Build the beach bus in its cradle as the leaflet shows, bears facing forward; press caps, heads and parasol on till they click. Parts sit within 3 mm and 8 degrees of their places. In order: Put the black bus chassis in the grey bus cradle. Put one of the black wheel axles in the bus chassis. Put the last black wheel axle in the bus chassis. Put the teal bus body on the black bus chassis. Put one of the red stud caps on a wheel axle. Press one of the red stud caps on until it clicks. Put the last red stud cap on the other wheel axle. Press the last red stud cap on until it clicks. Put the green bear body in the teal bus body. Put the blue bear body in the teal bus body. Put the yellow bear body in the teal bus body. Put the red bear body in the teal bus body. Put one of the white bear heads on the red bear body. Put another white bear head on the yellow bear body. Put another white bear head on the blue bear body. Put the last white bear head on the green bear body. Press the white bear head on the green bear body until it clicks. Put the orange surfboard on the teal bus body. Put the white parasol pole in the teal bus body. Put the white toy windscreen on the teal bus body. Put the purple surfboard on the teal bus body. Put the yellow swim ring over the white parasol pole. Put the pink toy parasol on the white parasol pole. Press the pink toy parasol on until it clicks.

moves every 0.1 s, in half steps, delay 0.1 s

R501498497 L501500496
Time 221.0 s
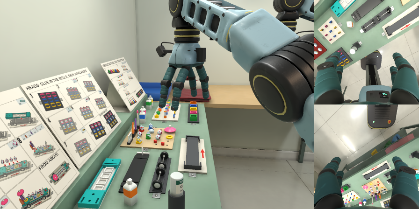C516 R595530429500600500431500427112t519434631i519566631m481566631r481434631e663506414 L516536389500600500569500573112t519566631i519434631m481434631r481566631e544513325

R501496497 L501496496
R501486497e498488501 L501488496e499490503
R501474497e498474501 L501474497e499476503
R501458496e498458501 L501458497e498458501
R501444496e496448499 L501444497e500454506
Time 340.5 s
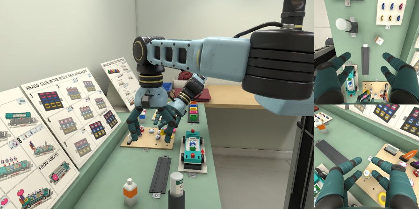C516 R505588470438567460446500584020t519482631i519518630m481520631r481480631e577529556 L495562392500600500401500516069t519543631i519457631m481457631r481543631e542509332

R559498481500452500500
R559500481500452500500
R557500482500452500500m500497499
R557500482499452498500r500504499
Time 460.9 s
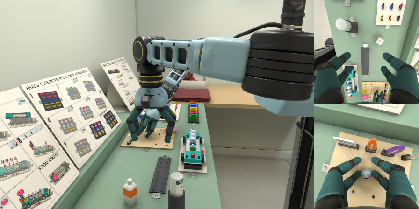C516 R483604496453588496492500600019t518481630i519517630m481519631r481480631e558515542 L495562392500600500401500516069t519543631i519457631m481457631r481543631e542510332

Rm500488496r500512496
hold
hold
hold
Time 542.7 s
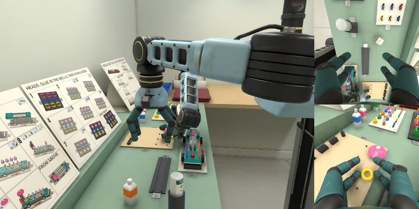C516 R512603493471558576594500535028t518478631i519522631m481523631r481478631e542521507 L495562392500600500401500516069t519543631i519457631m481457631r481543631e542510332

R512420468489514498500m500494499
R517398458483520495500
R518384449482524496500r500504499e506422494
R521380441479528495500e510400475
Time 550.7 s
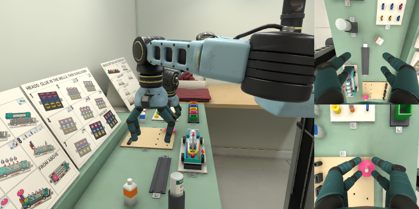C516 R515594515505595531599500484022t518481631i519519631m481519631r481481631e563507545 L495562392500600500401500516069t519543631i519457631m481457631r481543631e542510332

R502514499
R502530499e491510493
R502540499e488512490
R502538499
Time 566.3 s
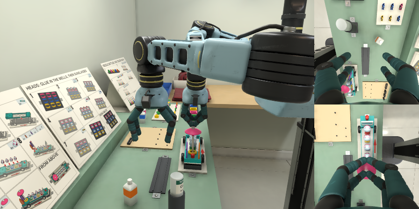C516 R531570440503596526599502484000t518494631i519507631m481505629r481493630e545497498 L495562392500600500401500516069t519543631i519457631m481457631r481543631e542510332

hold
Rm500498500r500503499
R501508504i500496498
R501502502
R501498502m500499500
R503498501r500503499
R503496501
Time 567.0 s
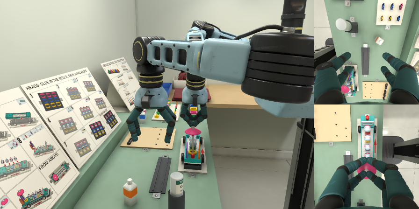C516 R530570440503596527599501484000t518494631i519507631m481506630r481493630e545497498 L494562392500600500401500516069t519543631i519457631m481457631r481543631e542510332

hold
R503496501t500502499
R503494501
R503492501
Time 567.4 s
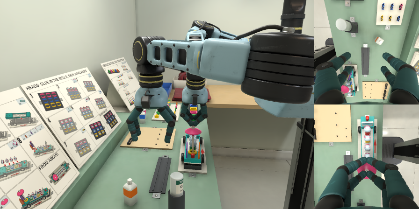C516 R530569440503596527599501484000t518494631i519507631m481506630r481493630e545496497 L495562392500600500401500516069t519543631i519457631m481457631r481543631e542510332

R503490501
R503488503
R504486505
R505482513
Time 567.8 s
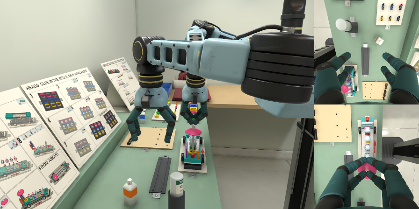C516 R531567440503596527599502484000t518494631i519507631m481506630r481493630e546496498 L495562392500600500401500516069t519543631i519457631m481457631r481543631e542510332

R507480525t500501499m500497499
R506478536
R509478542e511478536
R506480536t500502499e509482531
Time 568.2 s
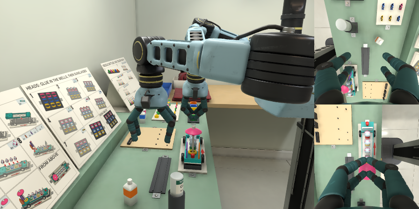C516 R531564445503596527599502484000t518493631i519507631m481506630r481493630e547493503 L495562392500600500401500516069t519543631i519457631m481457631r481543631e542510332

hold
hold
R503498503
hold
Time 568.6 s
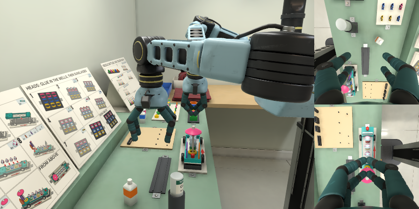C516 R531563447503596527599502484000t518493630i519507631m481506630r481493630e548492505 L495562392500600500401500516069t519543631i519457631m481457631r481543631e542510332

Rr500504499
hold
hold
R503488501502500499500t500499500i500500499m500500499r500500499
R503476501504500499500t500485502i500514502m500514502r500486502
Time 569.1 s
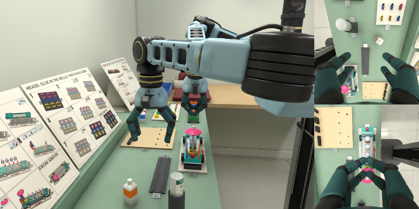C516 R532562447503596527599501484000t518493631i519507631m481506630r481493630e548491505 L495562392500600500401500516069t519543631i519457631m481457631r481543631e542510332

R503464501508500499500t500472501i500529501m500529501r500472501
R503458501514500497500t500470500i500531501m500531501r500470501
R503456501518500496500t500481499i500522499r500479499
R503458501520500495500i500510499
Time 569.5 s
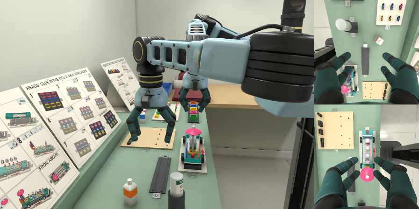C516 R532557448504595532599501484052t518465632i519533632m481533632r481467632e548489502 L495562392500600500401500516069t519543631i519457631m481457631r481543631e542510332

R503464501516500496500m500504499r500496499
R503472503514500497500t500500499
R504482505t500501500
Rm500499500r500501500
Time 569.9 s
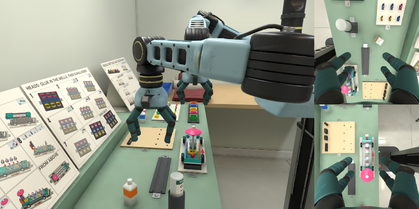C516 R532551448506591541599500484062t518461631i519539632m481539631r481461631e549487498 L495562392500600500401500516069t519543631i519457631m481457631r481543631e542510332

Rt500501500i500499499
hold
Ri500499500
hold
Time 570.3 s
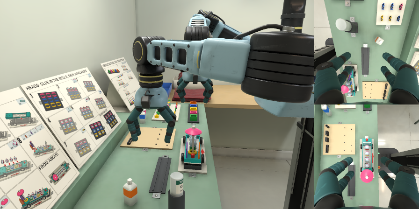C516 R532550448506591542599500484060t518462631i519538631m481539631r481461631e549487498 L495562392500600500401500516069t519543631i519457631m481457631r481543631e542510332

hold
hold
hold
hold
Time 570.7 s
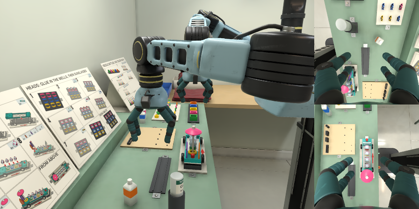C516 R532550448506591542599500484060t518462631i519538631m481538631r481461631e549487498 L495562392500600500401500516069t519543631i519457631m481457631r481543631e542510332

hold
hold
hold
hold
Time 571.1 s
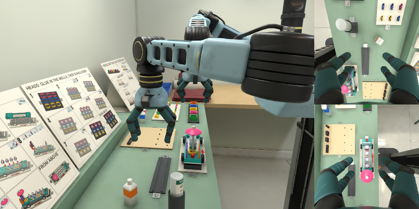C516 R532550448506591542599500484060t518462631i519538631m481538631r481461631e549487498 L495562392500600500401500516069t519543631i519457631m481457631r481543631e542510332

done
